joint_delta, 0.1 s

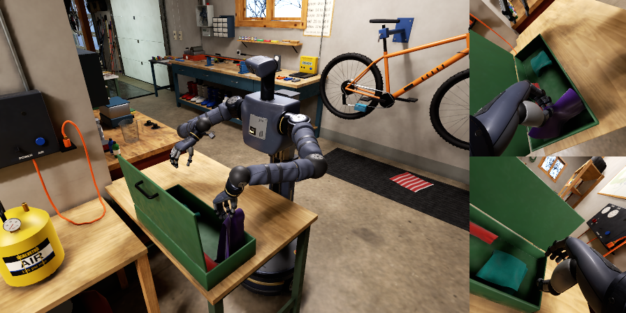R joints 62 34 -58 126 26 -101 67, 533 -106 262, 26 0 -96, 96 -3 26, 51, tips 15 14 124, 21 80 125, 4 80 125, -12 80 122, -27 83 109. L joints 82 50 -75 74 -74 85 117, 576 296 213, -1 18 -98, -7 98 18, 0, tips 16 -45 122, 22 -57 126, 4 -56 124, -12 -51 122, -28 -53 109. Torso joints 716. Base. Camera 1134 964 926, -59 -67 -46, -74 67 -2

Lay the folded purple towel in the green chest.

R500500500500500500500501t500500500m500500500r500500500l500500500 L495495495514489486520500t503480490i497516494m500506497r500500500l500499500
